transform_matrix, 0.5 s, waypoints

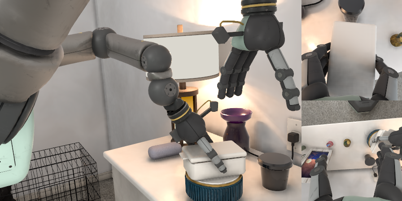R 521 -242 1175, 0 0 -100, 0 100 0, 126, tips 0 -75 145, 23 74 147, 0 74 147, -23 74 147. L 574 -43 965, 51 -18 -84, -34 -94 0, 94, tips 0 58 145, 23 -54 147, 0 -54 147, -23 -54 146. Camera 89 -631 1296, 45 87 -21, 88 -48 -7
right matrix: -1.000 -0.001 0.000 0.521 -0.001 1.000 0.003 -0.242 0.000 0.003 -1.000 1.175; gripper: 0.126; thumb: 0.000 -0.075 0.145; index: 0.023 0.074 0.147; middle: 0.000 0.074 0.147; ring: -0.023 0.074 0.147
left matrix: 0.795 -0.335 0.505 0.574 -0.285 -0.942 -0.175 -0.043 0.535 -0.005 -0.845 0.965; gripper: 0.094; thumb: 0.000 0.058 0.145; index: 0.023 -0.054 0.147; middle: 0.000 -0.054 0.147; ring: -0.023 -0.054 0.146

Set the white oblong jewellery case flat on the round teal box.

right matrix: -1.000 -0.001 0.000 0.521 -0.001 1.000 0.001 -0.242 0.000 0.001 -1.000 1.175
left matrix: 0.796 -0.335 0.504 0.571 -0.284 -0.942 -0.177 -0.042 0.535 -0.003 -0.845 0.979; gripper: 0.122; thumb: 0.000 0.072 0.145; index: 0.023 -0.071 0.147; middle: 0.000 -0.069 0.147; ring: -0.023 -0.069 0.147
